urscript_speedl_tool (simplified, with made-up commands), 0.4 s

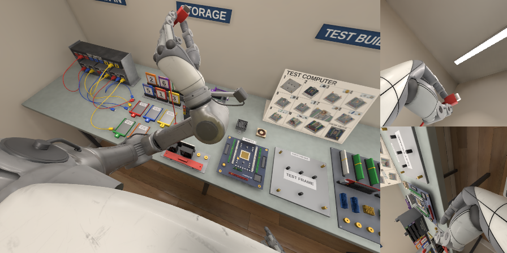R 274 667 9, -43 -32 85, 22 87 44, 9, tips 16 33 135, 16 68 135, 7 47 80, -11 44 71. L -25 146 373, -4 -37 93, 70 65 29, 5, tips 16 -35 134, 17 -65 135, 7 -49 68, -11 -47 60. Base. Head 22 55. Camera 756, 0 82 57, 100 0 0

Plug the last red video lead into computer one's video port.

right: speedl(in_tool([-0.001, -0.001, 0.000, 0.00, 0.00, 0.00]), a=5)
right: rq_move(234)
right: set_thumb([0.000, 0.000, 0.000])
right: set_index([0.000, 0.000, 0.000])
right: set_middle([0.000, 0.000, 0.000])
right: set_ring([0.000, 0.000, 0.000])
left: speedl(in_tool([-0.123, -0.106, 0.044, 0.27, -0.22, 0.10]), a=5)
left: rq_move(255)
left: set_thumb([0.000, 0.000, 0.000])
left: set_index([0.000, 0.000, 0.000])
left: set_middle([0.000, 0.000, 0.000])
left: set_ring([0.000, 0.000, 0.000])
set_base([0.000, 0.000, 0.000])
set_head([0.00, 0.00])
